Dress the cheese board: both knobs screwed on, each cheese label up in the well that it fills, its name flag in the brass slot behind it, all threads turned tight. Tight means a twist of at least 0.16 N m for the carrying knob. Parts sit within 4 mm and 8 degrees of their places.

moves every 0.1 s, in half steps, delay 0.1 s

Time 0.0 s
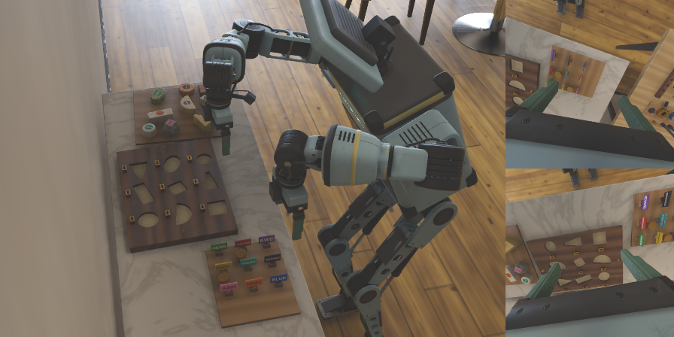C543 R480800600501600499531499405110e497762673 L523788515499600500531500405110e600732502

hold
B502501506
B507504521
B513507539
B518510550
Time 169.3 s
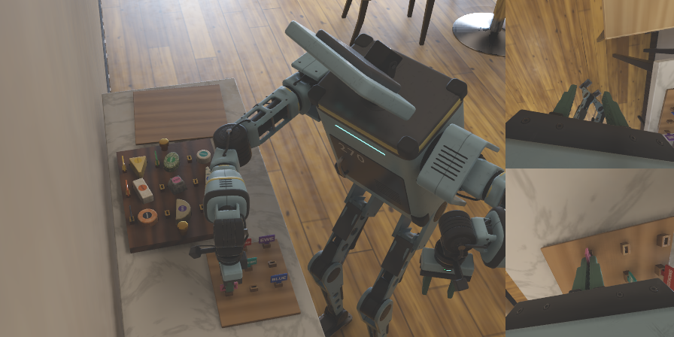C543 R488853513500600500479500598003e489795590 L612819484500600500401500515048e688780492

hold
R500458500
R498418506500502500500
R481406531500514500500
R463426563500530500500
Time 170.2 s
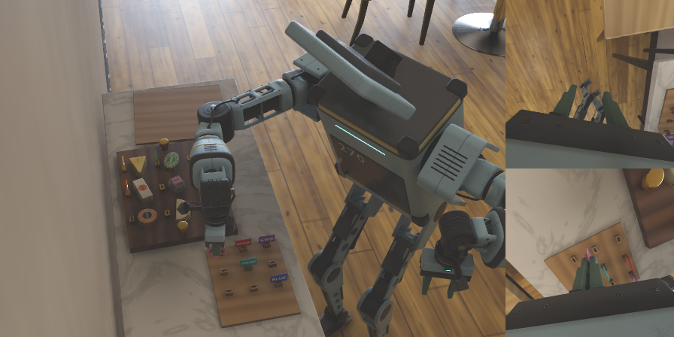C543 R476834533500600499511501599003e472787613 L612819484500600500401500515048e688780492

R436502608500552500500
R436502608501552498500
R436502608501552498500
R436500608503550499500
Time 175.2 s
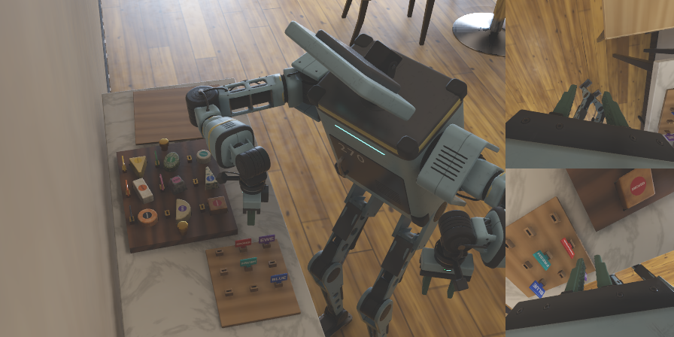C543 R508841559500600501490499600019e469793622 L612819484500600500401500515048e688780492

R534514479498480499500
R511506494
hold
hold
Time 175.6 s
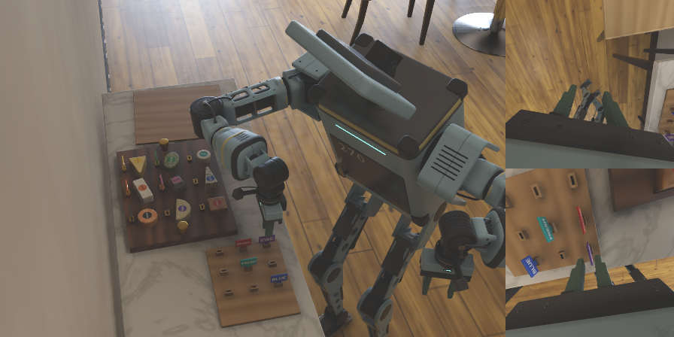C543 R514843555500600500478500598019e471793618 L612819484500600500401500515048e688780492

hold
hold
R500512500
R501522503
R501528503
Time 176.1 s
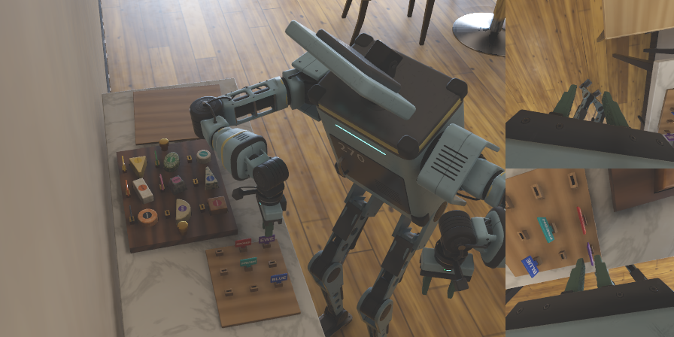C543 R514844555500600500478500598019e471794618 L612819484500600500401500515048e688780492

R500526500
R500526500
R500524500
R500520500
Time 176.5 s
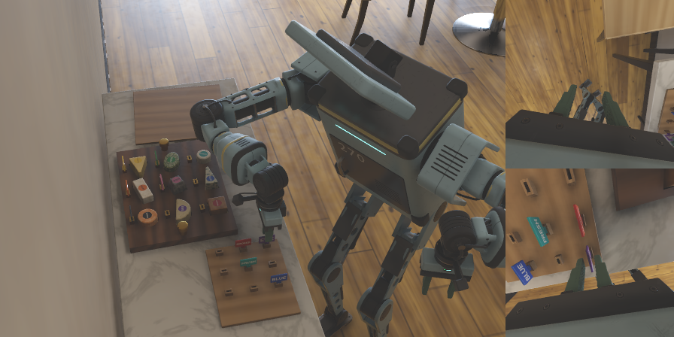C543 R514850555500600500478500598019e471797619 L612819484500600500401500515048e688780492

R500514500
R500508500
hold
hold
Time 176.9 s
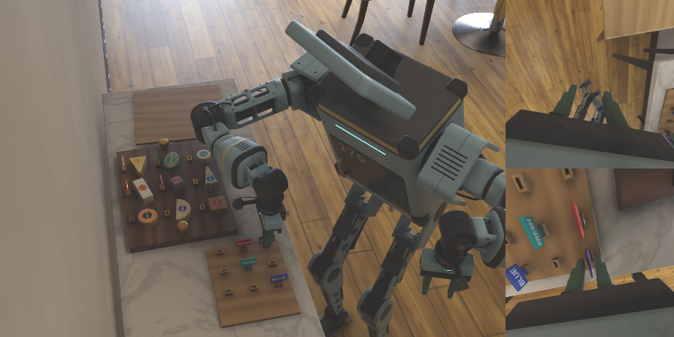C543 R514853555500600500478500598019e471799619 L612819484500600500401500515048e688780492

R502500501501500498481
hold
R500500500
hold
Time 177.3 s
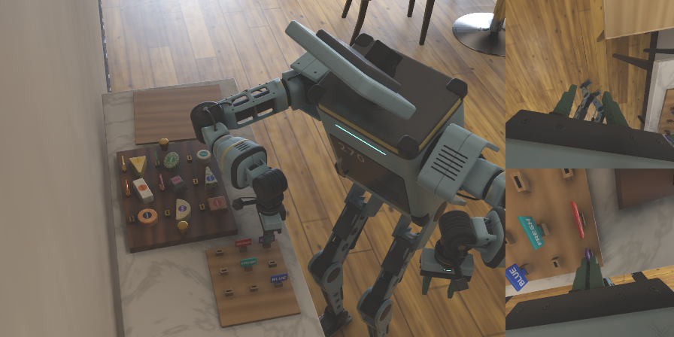C543 R514853555501600500478500598003e471799619 L612819484500600500401500515048e688780492

hold
hold
R500460500
R495422502500498500500
R469410509499482502500
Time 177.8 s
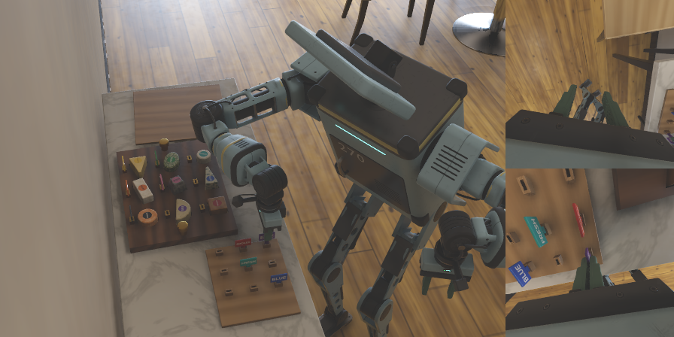C543 R514847555501600500478500598003e471798619 L612819484500600500401500515048e688780492

R438426521502462501500
R411454530503444499500
R394482536503434499500
R387498537500430500500
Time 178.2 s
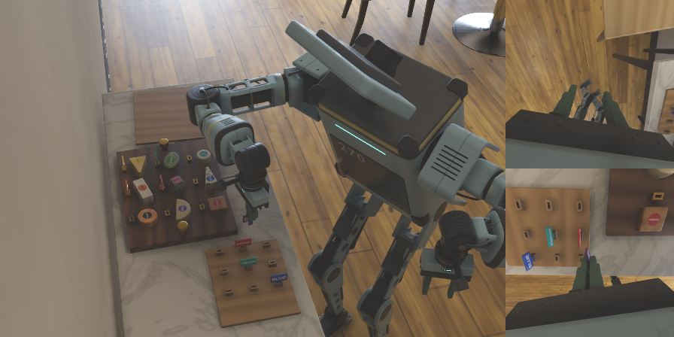C543 R496834561501600501443500582003e467789631 L612819484500600500401500515048e688780492

R387500537500428500500
R389500538500428500500e492490565
R389500538500428500500
R387500537499428502500
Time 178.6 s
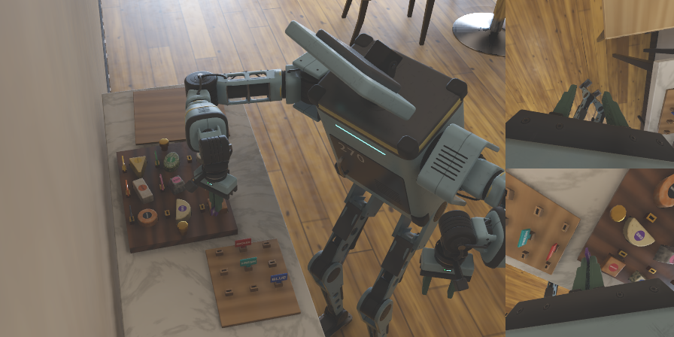C543 R475834568501600500413501549003e465788642 L612819484500600500401500515048e688780492

R387500537500428500500
R389504538502428501500
R394508536502430501500
R418520528499446502500
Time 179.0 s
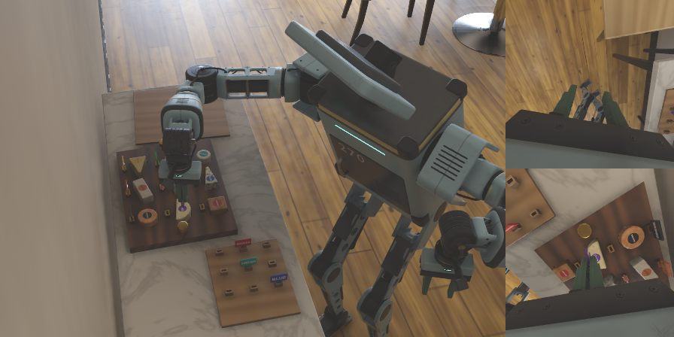C543 R451835577501600500400501498003e465788651 L612819484500600500401500515048e688780492

R446530518499464502500
R473524509499482502500
R492508503500494500500
R500500500
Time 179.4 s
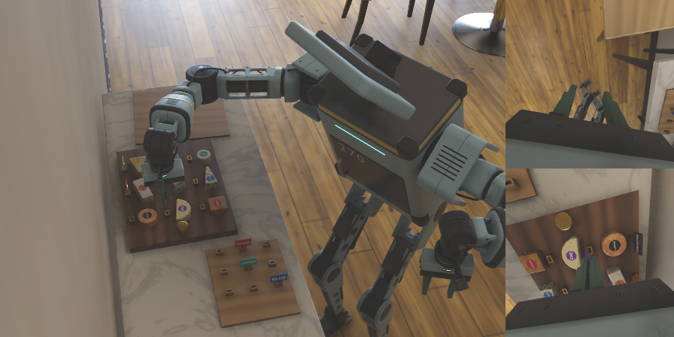C543 R441840580500600500403500476003e465789653 L612819484500600500401500515048e688780492

hold
R501502498
R500514500
R499526502
R499530502
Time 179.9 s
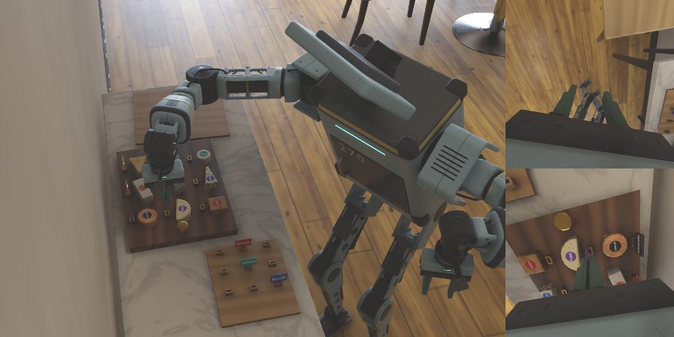C543 R441841580500600500403500476003e465789653 L612819484500600500401500515048e688780492

R499526502
R500524500
R500520500
R500520500
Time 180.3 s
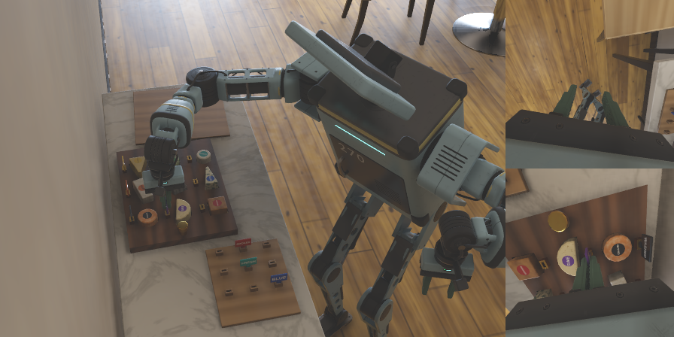C543 R441847580500600500403500476003e465792653 L612819484500600500401500515048e688780492

R503520499
R501512498
R501504498
hold
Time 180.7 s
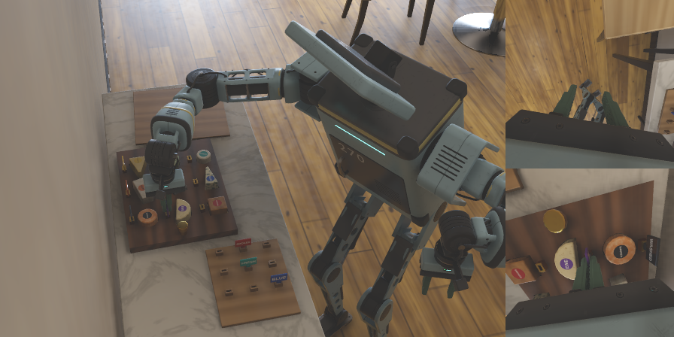C543 R441850581500600500403500476003e466793653 L612819484500600500401500515048e688780492

hold
R501500498500500500513
hold
hold
hold
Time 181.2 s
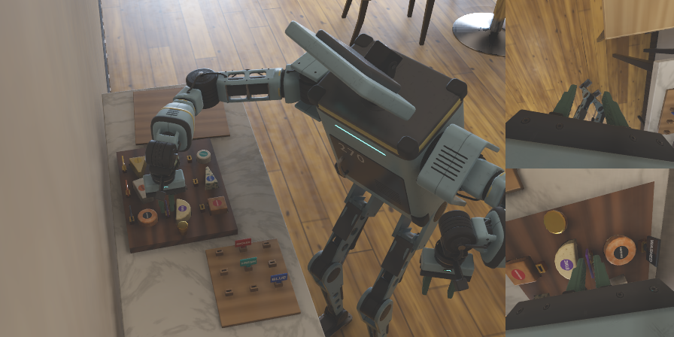C543 R441850580500600500403500476016e466793653 L613819484500600500401500515048e688780492

R500494500
R500462500e498480499
R507434494500494500500e497468497
R549448463500464500500
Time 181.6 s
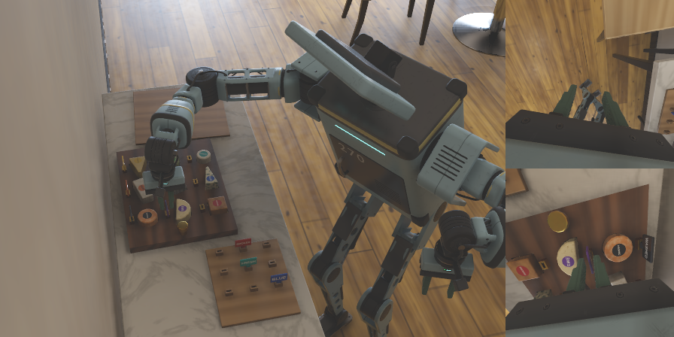C543 R441843580500600500403500474016e465790653 L612819484500600500401500515048e688780492

R593482431500434500503
R607498417500422500500
R604500420500424500500
R600500425501428498500
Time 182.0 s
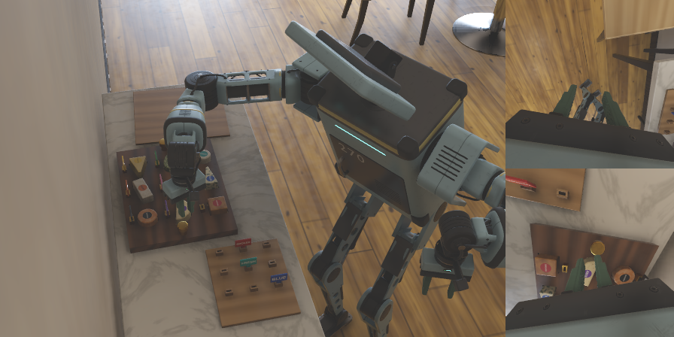C543 R462840564500600500429500429019e465790641 L613819484500600500401500515048e688780492

R600500425501428498500
R600500425500426500500e518496417
R600500425500428500500e523494414
R600500425500428500500
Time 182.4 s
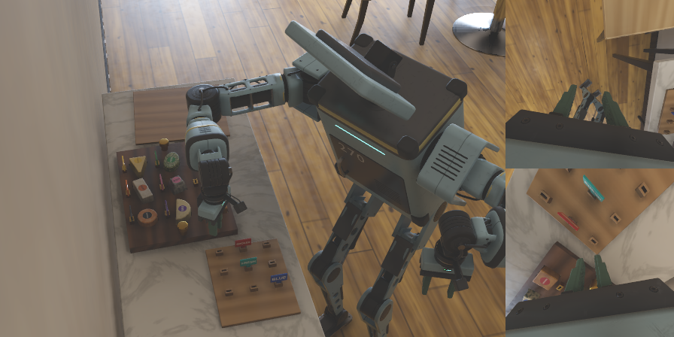C543 R481840550500600500470500405019e467790628 L612819484500600500401500515048e688780492

R597504428500430500500
R579512441500444500500
R555520457500460500500
R528516477500478500500
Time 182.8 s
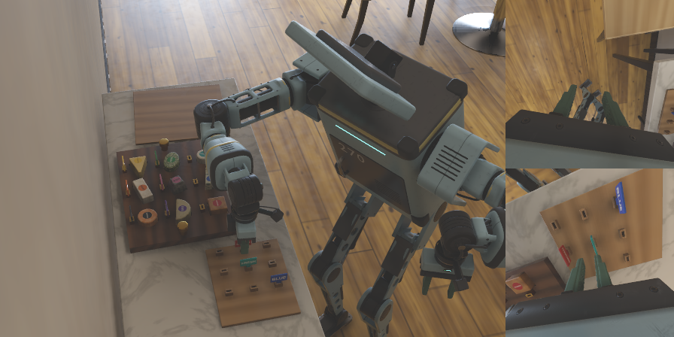C543 R500843535500600500518501402019e475791607 L613819484500600500401500515048e688780492

hold
R502500501
hold
R500502500
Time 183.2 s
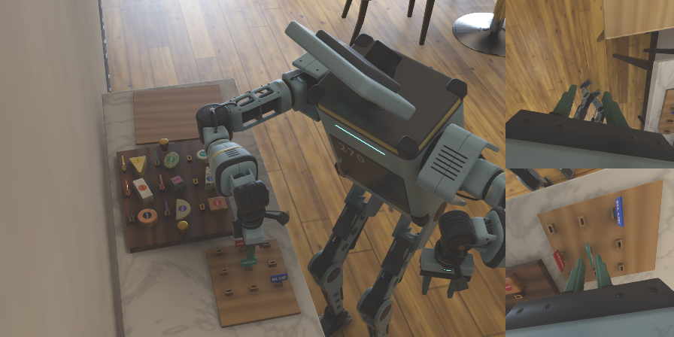C543 R502843534500600500522500402019e476791606 L612819484500600500401500515048e688780492

R496512500
R493522502499500497500
R496526500
R498526499500500500500
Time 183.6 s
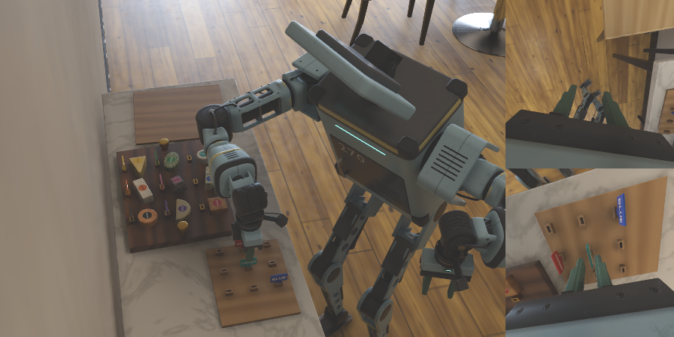C543 R501846534501600500522500402019e476792607 L612819484500600500401500515048e688780492

R500526500
R500524500
R500520500
R500516500
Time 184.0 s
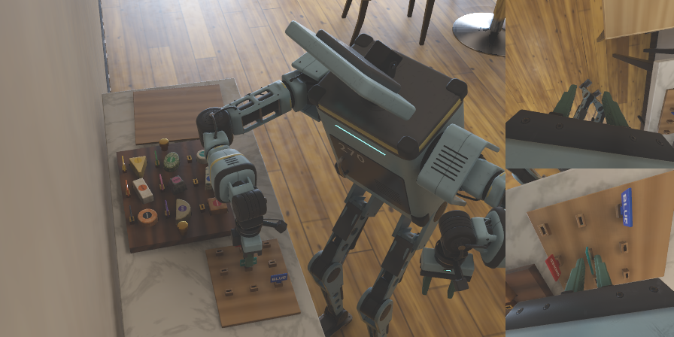C543 R501852534500600500522500402019e476795607 L613819484500600500401500515048e688780492

hold
hold
hold
R500500500500500500481
hold
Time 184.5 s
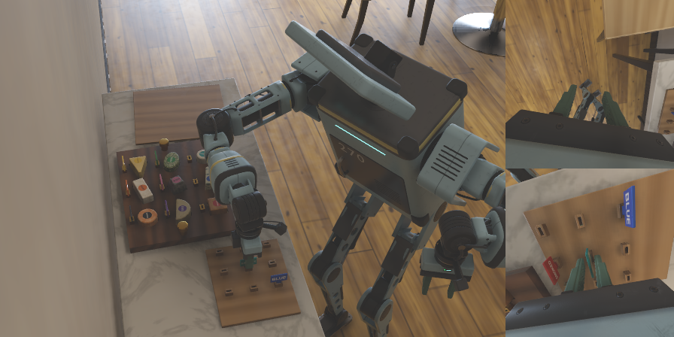C543 R501853534500600500522500402019e476796607 L612819484500600500401500515048e688780492

hold
hold
hold
hold
R500454500
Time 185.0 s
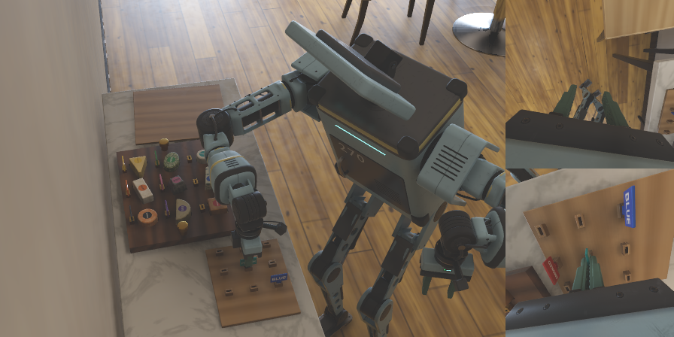C543 R501853534500600500522500402003e476796607 L612819484500600500401500515048e688780492

R497412507500502500500
R482406540500516500500
R463432578500532500500
R449460604500544500500
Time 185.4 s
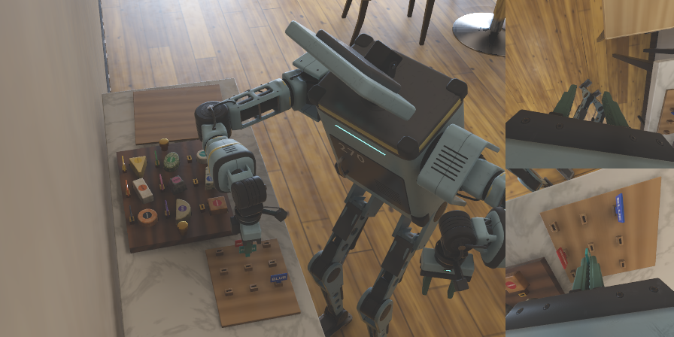C543 R499839537500600500517500401003e474789610 L613819484500600500401500515048e688780492

R445486618501550498500
R444500622501550498500e469498628
R444502622501550498500e480494629
R444502622502550501500
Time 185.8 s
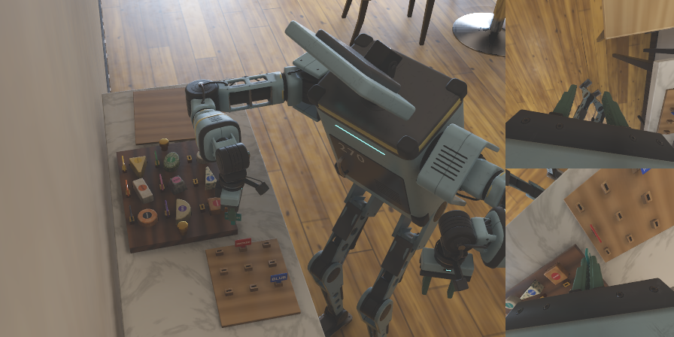C543 R488834561500600499483499401003e466787635 L612819484500600500401500515048e688780492

R444504622502552501500
R444500622500552500500
R444502622501550498500
R445502620501550498500
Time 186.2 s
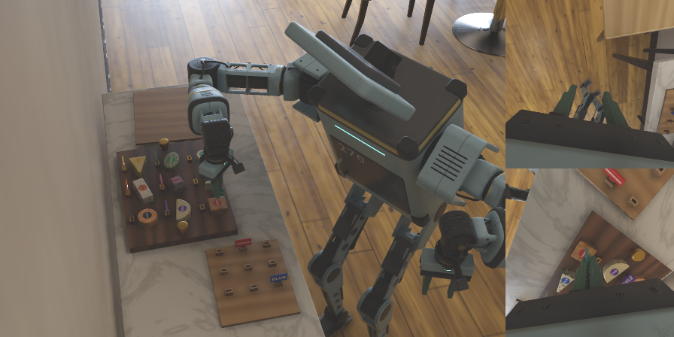C543 R475834591500600499444499417003e468787671 L612819484500600500401500515048e688780492

R445502620502550501500
R445500620502550501500
R445500620500550500500
R445502620500550500500
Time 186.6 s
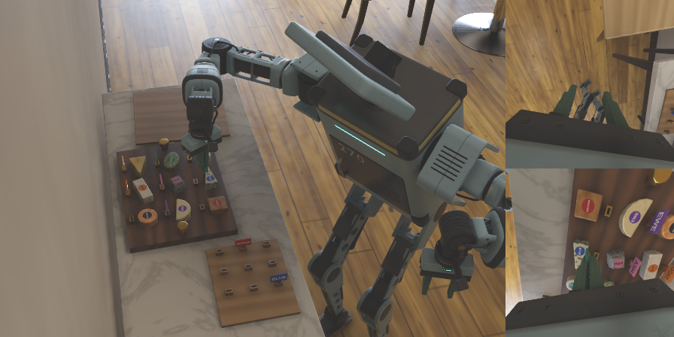C543 R465834613500600500420500440003e476786689 L612819484500600500401500515048e688780492

R446506616500548500500
R457520593502538501500
R472532562502526501500
R486524531
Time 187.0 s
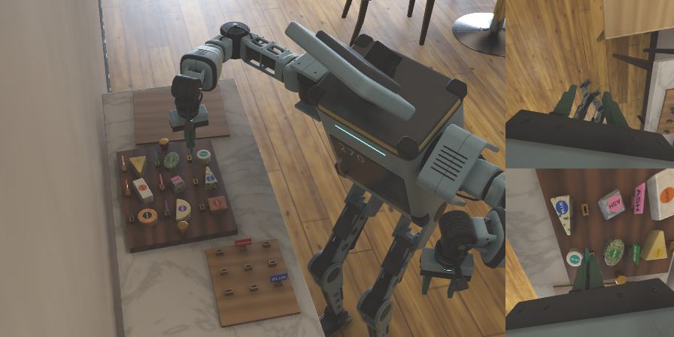C543 R454836637500600499405500470003e489783706 L613819485500600500401500515048e688780492

R496510511500504500500
hold
R501500498
hold
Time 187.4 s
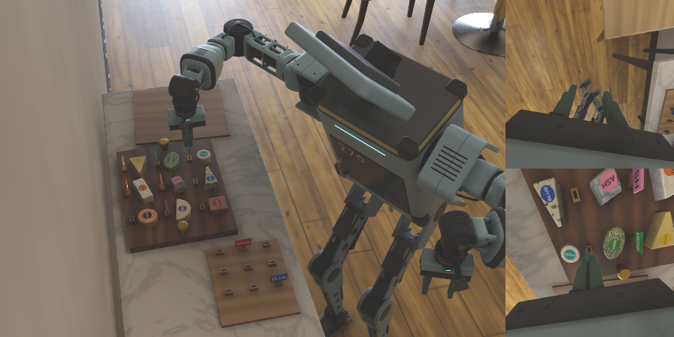C543 R453840641500600500403500476003e491782708 L613819484500600500401500515048e688780492

hold
hold
R501498498
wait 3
R500516500
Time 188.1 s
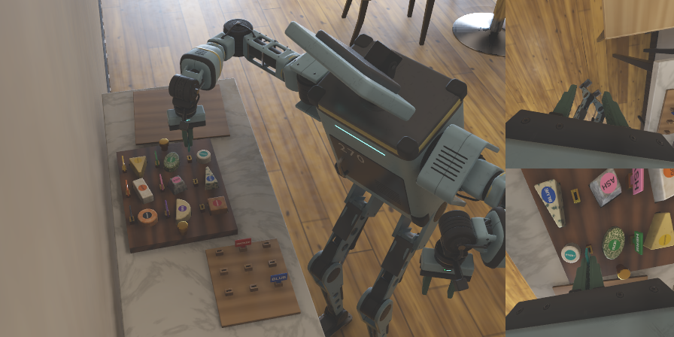C543 R453839641500600500403500476003e491782708 L612819484500600500401500515048e688780492

R500528500
R502532501500498500500
R500526500
R500522500
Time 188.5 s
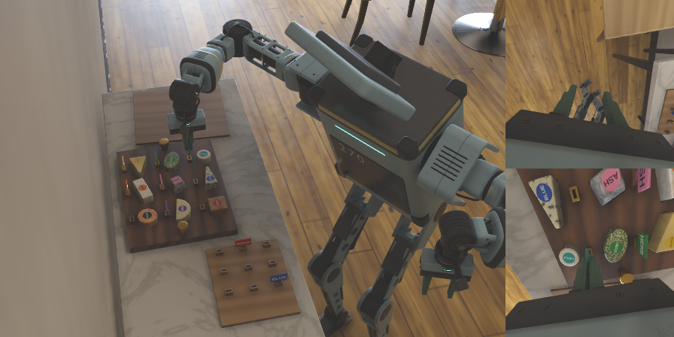C543 R453844641500600500403500475003e490783708 L612819484500600500401500515048e688780492

R500520500
R500520500
R500518500
R500512500
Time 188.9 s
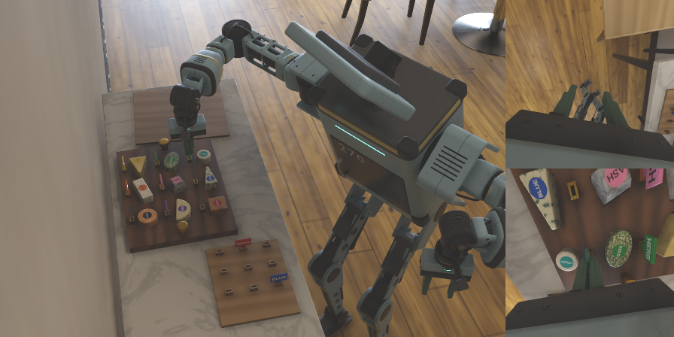C543 R453849641500600500403500475003e490783707 L612819484500600500401500515048e688780492

hold
hold
R500502500500500500513
hold
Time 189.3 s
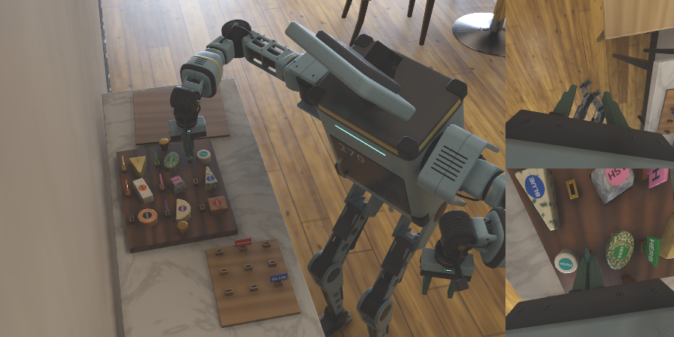C543 R453850641500600500403500475003e490783707 L613819484500600500401500515048e688780492

hold
hold
R500480500
R500444500
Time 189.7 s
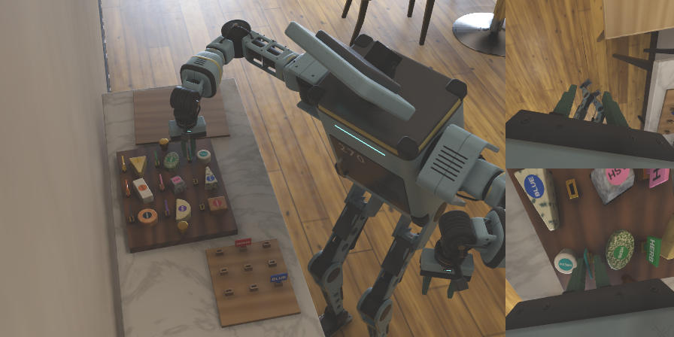C543 R453850641500600500403500475016e490783707 L612819484500600500401500515048e688780492

R519436469500490500500
R551464413500468500500
R570492377500454500500
R570502375503454499500e432518411
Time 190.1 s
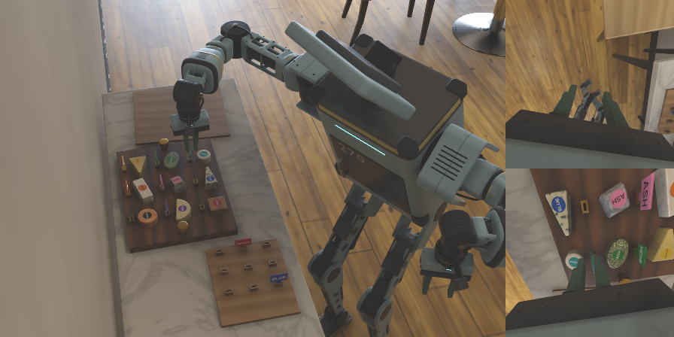C543 R458840633500600499406500465016e487784704 L613819485500600500401500515048e688780492

R568500381500458500503e437510402
R567498384500458500500e443506394
R570502388500458500500
R567500384500458500500
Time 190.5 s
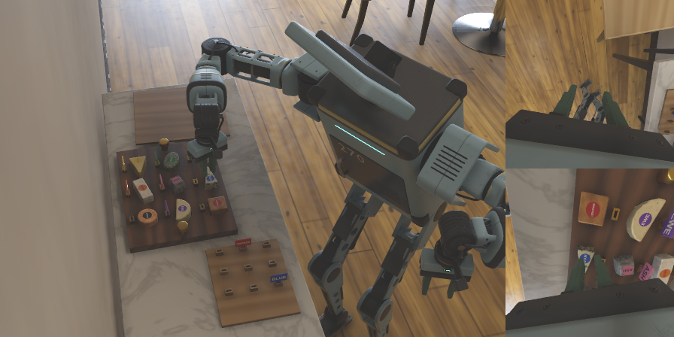C543 R472840607500600500423500437019e473787683 L612819484500600500401500515048e688780492

R567500384498458499500
R567498384498458499500e479506367
R568500387500458500500
R566500386500458500500
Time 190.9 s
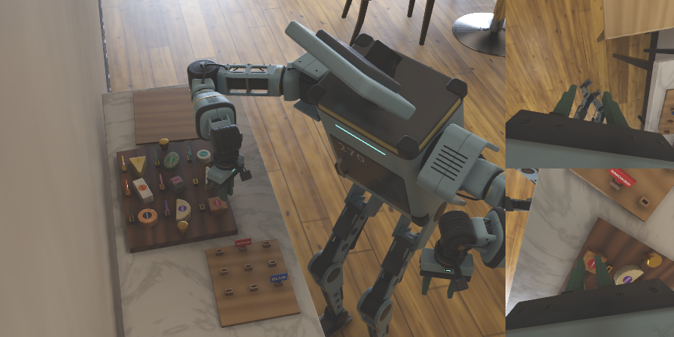C543 R486840582500600500446500416019e465789656 L612819484500600500401500515048e688780492

R566500386498458499500
R568500387498458499500
R568500387500456500500
R566500386500456500500e545492378
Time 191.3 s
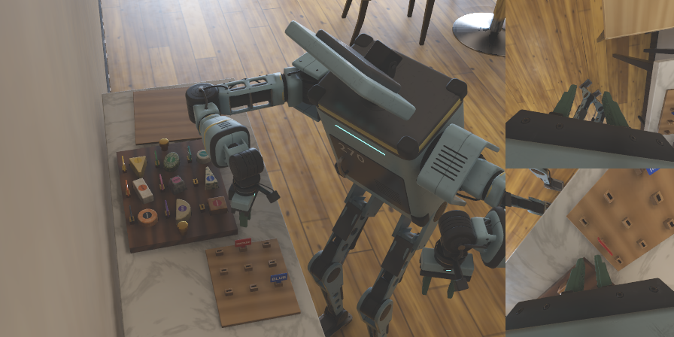C543 R500840557500600500475500403019e468790626 L612819484500600500401500515048e688780492

R566498386498458499500
R566498386498458499500
R559506398500462500500
R546518419500470500500
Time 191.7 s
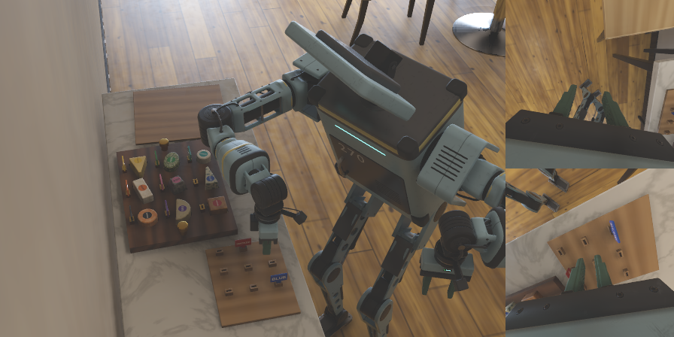C543 R516840530500600501511501401019e483789595 L612819484500600500401500515048e688780492

R529520449498482499500
R511510478
hold
R497500501
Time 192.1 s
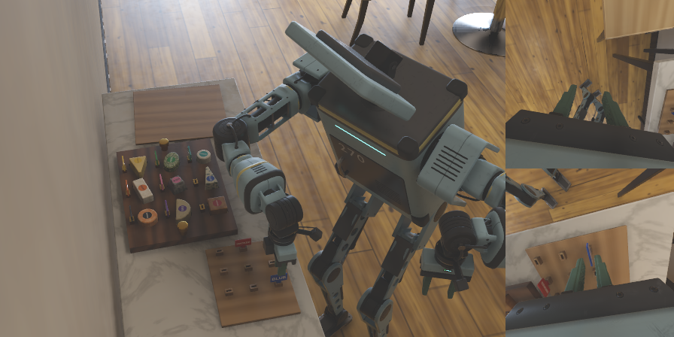C543 R522843521500600501522501402019e488790590 L613819484500600500401500515048e688780492

hold
hold
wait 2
R499502502
hold
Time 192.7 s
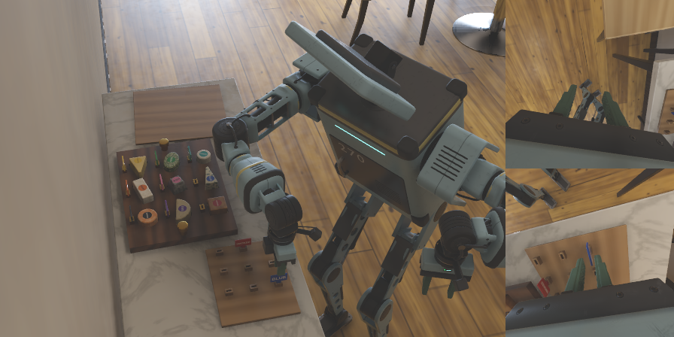C543 R521843521500600500522500402019e488790590 L612819484500600500401500515048e688780492

hold
hold
R498510499
R496522499
R498528499
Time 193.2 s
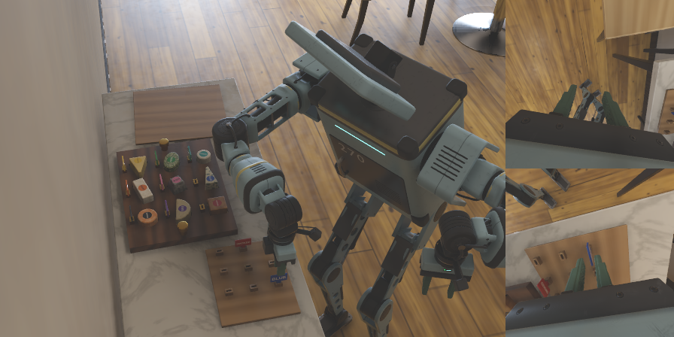C543 R521844521500600500522500402019e488791590 L613819484500600500401500515048e688780492

R498524499499498502500
R500524500
R500524500500500500500
R500522500
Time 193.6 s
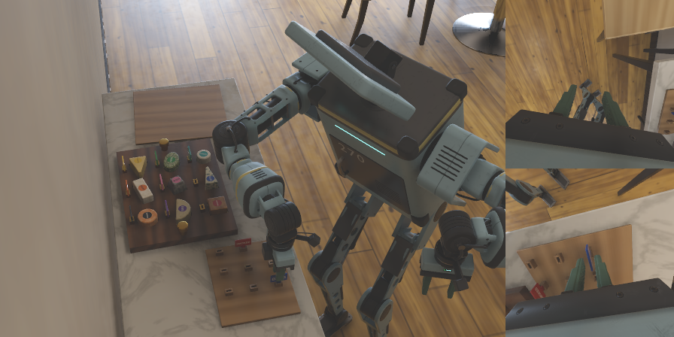C543 R521850521500600500522500403019e488793590 L612819484500600500401500515048e688780492

R500516500
R500508500
hold
R500500500500500500481
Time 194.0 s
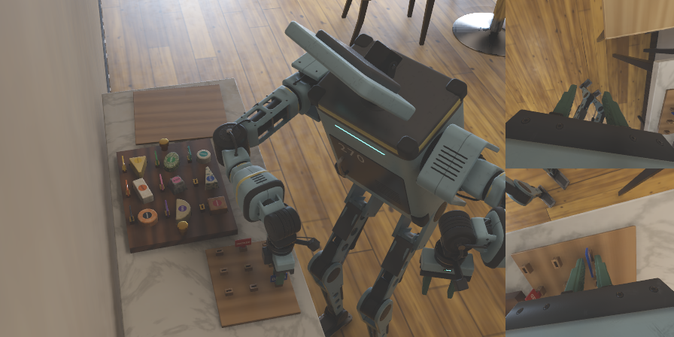C543 R521853521500600500522500402019e488795590 L612819484500600500401500515048e688780492

hold
hold
hold
hold
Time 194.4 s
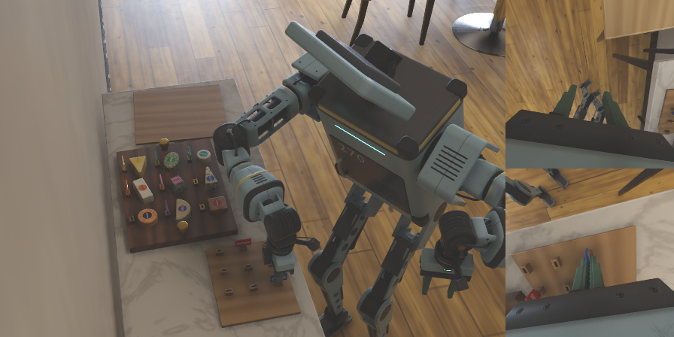C543 R521853521500600500522500402003e488795590 L612819484500600500401500515048e688780492

hold
R500456500
R496416505500502500500
R477406532500516500500
